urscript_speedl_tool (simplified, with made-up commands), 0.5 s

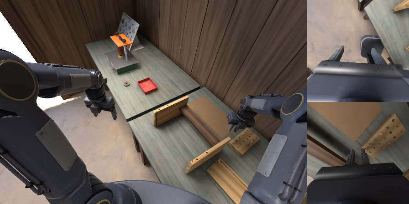R 445 716 413, -1 100 0, 98 0 -21, 19. L -228 560 398, -1 100 0, 98 1 -21, 86. Base. Head 12 49. Camera 841, 0 76 65, 100 0 0

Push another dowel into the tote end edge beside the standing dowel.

right: speedl(in_tool([-0.013, 0.234, 0.055, 0.00, 0.00, 0.00]), a=5)
right: rq_move(211)
left: speedl(in_tool([0.000, 0.001, 0.000, 0.00, 0.00, 0.00]), a=5)
left: rq_move(56)
set_base([0.000, 0.000, 0.000])
set_head([0.00, 0.00])
